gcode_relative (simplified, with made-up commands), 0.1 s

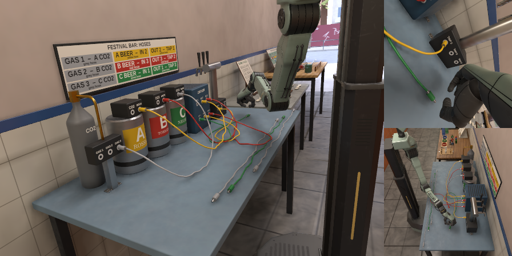R 344 -668 867, -19 -46 -87, 91 -41 2, 8, tips 22 37 129, 24 76 131, 8 52 89, -13 48 80. Base. Camera 130 1064 1309, 32 -90 -31, -95 -31 -9

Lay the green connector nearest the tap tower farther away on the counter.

G91 G1 X-0.1 Y-0.5 Z-3.1 A-0.3 B0.0 C-0.5 S8.8
